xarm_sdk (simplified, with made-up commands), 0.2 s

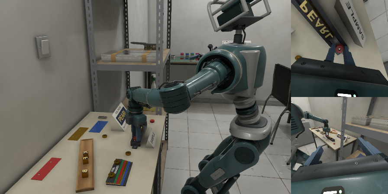R 331 -311 286, 30 95 -7, 93 -28 26, 110. L 344 393 36, 0 0 -100, -92 39 0, 25. Base. Camera -199 1143 534, 52 -79 -31, -84 -55 -1
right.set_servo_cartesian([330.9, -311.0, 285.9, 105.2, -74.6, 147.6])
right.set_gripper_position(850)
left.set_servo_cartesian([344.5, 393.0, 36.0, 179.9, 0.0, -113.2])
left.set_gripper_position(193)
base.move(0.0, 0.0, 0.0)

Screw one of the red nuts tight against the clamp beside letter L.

left.set_servo_cartesian([344.5, 393.0, 36.0, 179.9, 0.0, -139.7])
left.set_gripper_position(100)
